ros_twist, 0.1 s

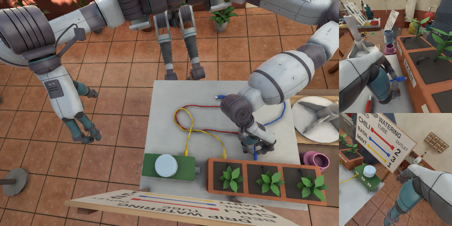R 645 -345 347, 0 0 -100, 100 0 0, 119, tips 21 -14 152, 30 130 154, 6 130 155. L 822 181 41, 47 -15 -87, -18 -98 7, 0, tips 24 -42 134, 27 -69 136, 9 -56 78. Base. Camera 865 -83 792, -36 -7 -93, 17 98 -14

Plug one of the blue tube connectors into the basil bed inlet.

right_twist: {linear: {x: 0.000, y: 0.000, z: 0.000}, angular: {x: 0.00, y: 0.00, z: 0.00}}
right_gripper: {position: 0.119}
right_thumb: {thumb_x: 0.000, thumb_y: 0.000, thumb_z: 0.000}
right_index: {index_x: 0.000, index_y: 0.000, index_z: 0.000}
right_middle: {middle_x: 0.000, middle_y: 0.000, middle_z: 0.000}
left_twist: {linear: {x: 0.015, y: -0.003, z: -0.001}, angular: {x: 0.00, y: 0.00, z: 0.00}}
left_gripper: {position: 0.000}
left_thumb: {thumb_x: 0.004, thumb_y: -0.046, thumb_z: -0.025}
left_index: {index_x: 0.010, index_y: 0.045, index_z: -0.030}
left_middle: {middle_x: 0.000, middle_y: 0.010, middle_z: 0.011}
cmd_vel: {linear: {x: 0.000, y: 0.000}, angular: {z: 0.00}}
